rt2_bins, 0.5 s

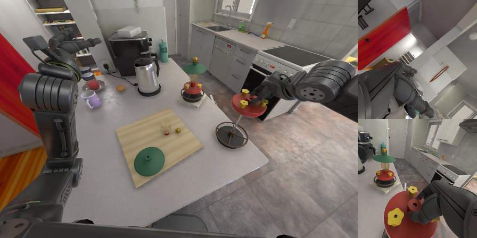R 524 -260 1193, 18 39 -90, 94 -34 5, 15, tips 13 20 104, 13 57 105, 5 38 52, -9 36 47, -19 36 43. L 518 286 1395, 91 -37 17, -36 -93 -12, 81, tips 13 10 103, 18 -89 104, 3 -89 105, -11 -90 102, -24 -88 86. Base. Camera 140 -3 1484, 67 4 -74, 6 -100 -1

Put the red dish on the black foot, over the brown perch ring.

0 128 128 42 128 128 119 254 128 128 128 128 128 128 128 128 128 128 128 128 128 128 128 128 128 128 128 128 128 0 128 128 128 128 128 128 128 128 128 128 128 128 128 128 128 128 128 128
